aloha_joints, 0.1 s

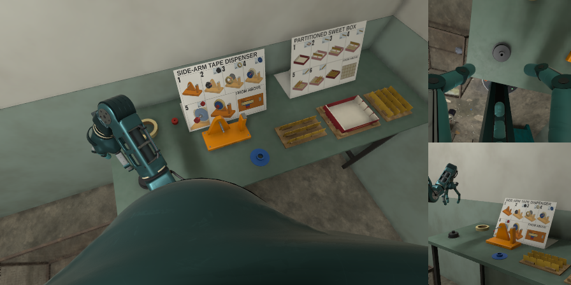R joints -24 23 108 35 -105 137, 439 227 260, 0 0 -100, -11 -99 0, 88, tips 0 -52 153, 45 26 152, -45 26 152. Torso joints 812. Base. Camera 92 -14 888, 47 -9 -88, -18 -98 0
[-0.421, 0.398, 1.887, 0.609, -1.828, 2.399, 0.59, 0.000, -0.052, 0.153, 0.045, 0.026, 0.152, -0.045, 0.026, 0.152, 0.812, 0.000, 0.000, 0.000]

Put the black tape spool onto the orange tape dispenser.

[-0.421, 0.404, 1.871, 0.608, -1.821, 2.394, 0.59, 0.000, -0.052, 0.153, 0.045, 0.026, 0.153, -0.045, 0.026, 0.153, 0.812, -0.006, 0.000, -0.036]
